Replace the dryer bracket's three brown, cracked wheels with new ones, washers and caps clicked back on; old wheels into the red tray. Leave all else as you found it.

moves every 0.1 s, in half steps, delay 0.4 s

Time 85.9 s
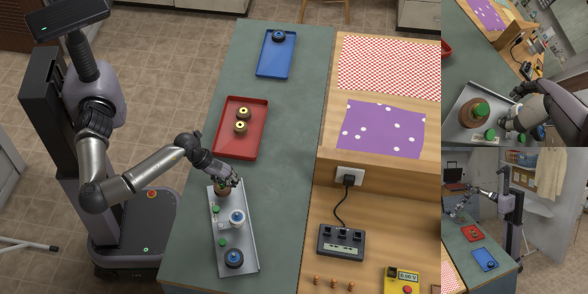C553 R479840470501600498596499474040t513513604i520565605m505565605r491534555e393801434

hold
hold
R501512504
R500528506
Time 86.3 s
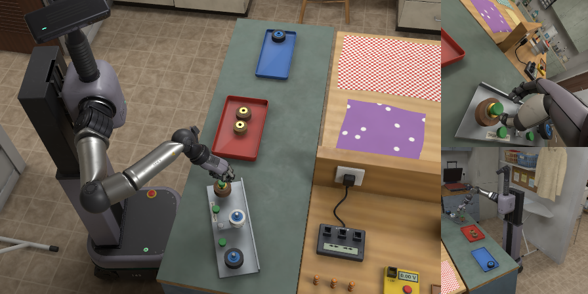C553 R477842474500600500596500473030t513519604i520562605m505562605r491534554e394801434

R500542506
R500546506
R499538504
R499528504
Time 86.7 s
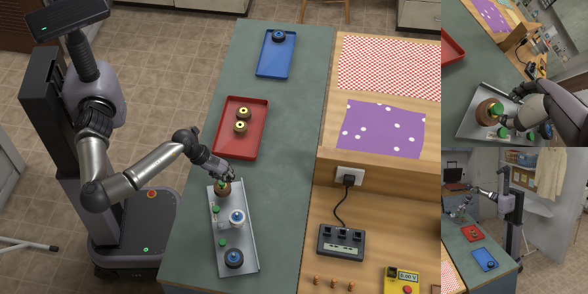C553 R477842475500600500596500473033t513517604i520562605m505562605r491534556e394801434

R499516502
R499506502
hold
Rt500504500i500496500m500496500
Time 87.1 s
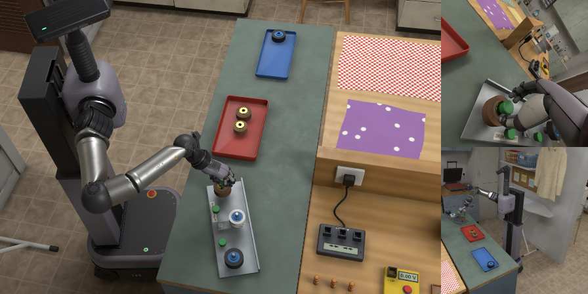C553 R477849475500600500596500474033t513517604i520562605m505562605r491534556e395802434

Rt500510500i500489500m500489500
Rt500505499i500498500m500498499r500500499
Rt500501500i500498500m500498500
Rt500499500i500499500m500499500
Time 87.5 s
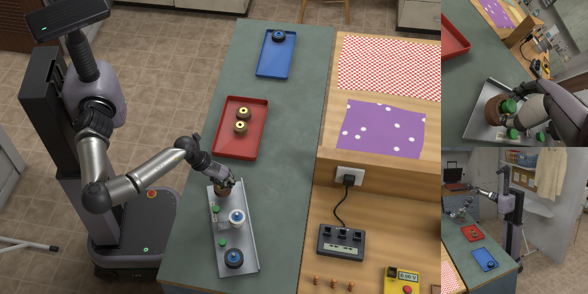C553 R477851475500600500596500474033t513517604i520562605m505562605r491534556e395802434

Rt501508498i499494499m500494499r500500499
Rt502517495i499490498m500491497r500500497
Rt502520494i499489497m500490496
Ri499491497
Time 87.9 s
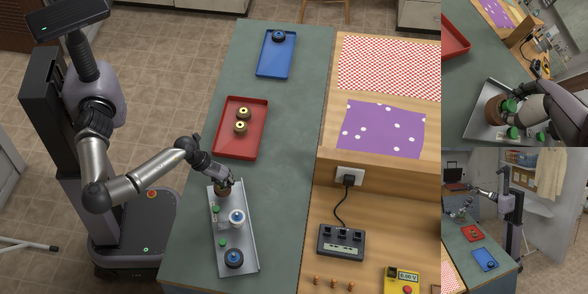C553 R477851475500600500596500474023t513522604i520557605m505557605r491534555e395802434

Rt501519494i499491497m499490497r500500498
Rr500500498
Rr500500498
Rr500501498
Rt501517494m500492496r500501498
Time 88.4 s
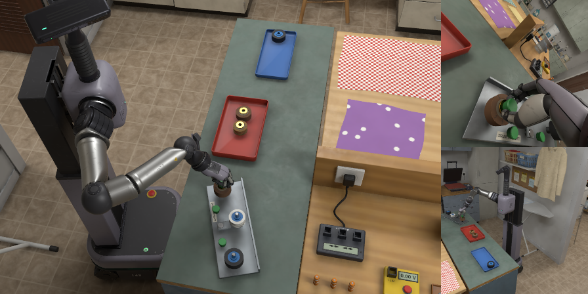C553 R477851475500600500596500474015t513525604i520553605m505554605r491534552e395802434

Rt501516495i498492498m500493497r500501498
Rt501515495i498493498r500501498
hold
R499496502t501514495r500501499
hold
Rt500514496m500494498
hold
Rt500515495m500493497
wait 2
R499492502
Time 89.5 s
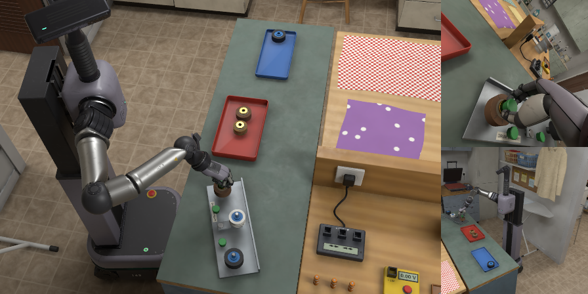C553 R477851475500600500596500474015t513525604i519553605m505553605r491536547e395802434

R499490502
R499486502
R499484502
R498486501
R498492501t501515495i499492498m500492497
R499492502
R499490502
R499484502
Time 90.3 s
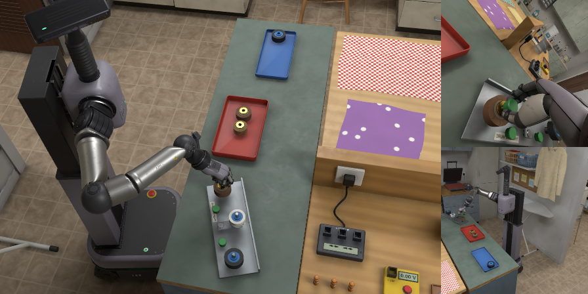C553 R477849475500600500596500474014t512526604i519553605m505553605r491536547e395802434

R501476498
R509460484500498500500
R520454466500494500500
R533484445500492500500t501514496
